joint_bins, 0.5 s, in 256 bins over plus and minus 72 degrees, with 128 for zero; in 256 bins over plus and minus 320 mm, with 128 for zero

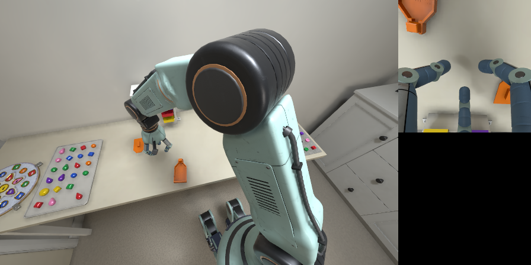R joints -28 21 99 -6 50 -23, 419 233 72, -1 1 -100, 58 82 0, 46, tips 0 -31 147, 27 15 146, -26 15 146. Torso joints 170. Base. Camera 49 183 612, 57 -22 -79, -37 -93 0

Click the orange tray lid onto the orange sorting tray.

123 147 94 128 143 58 83 128 128 128 128 128 128 128 128 128 128 128 128 128
